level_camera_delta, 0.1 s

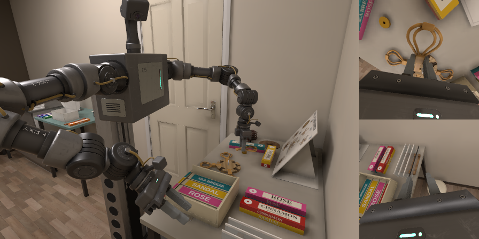R -1 373 405, 76 64 -15, -19 0 -98, 36. L 330 486 988, 0 100 0, 1 0 -100, 21. Base. Camera 1423, -1 30 95, 100 4 0

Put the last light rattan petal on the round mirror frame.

R500501500500500500500 L494535460500514500492
